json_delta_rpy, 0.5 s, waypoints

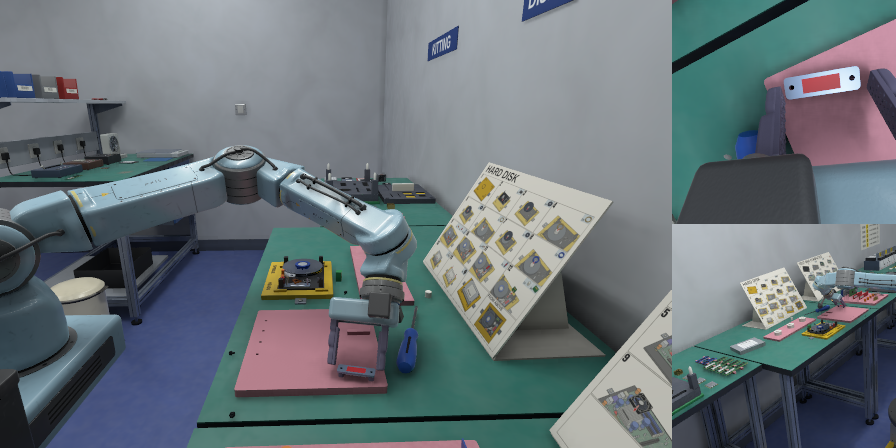R -6 -572 857, -60 14 -79, 23 97 0, 61. Base. Camera -508 -496 1219, 96 -3 -29, -3 -100 0

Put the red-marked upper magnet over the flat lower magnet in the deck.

{"arm": {"position": {"x": 5.0, "y": 4.0, "z": 25.9}, "rotation": {"roll": 3.8, "pitch": -5.7, "yaw": 7.3}, "grip": 0.43}}
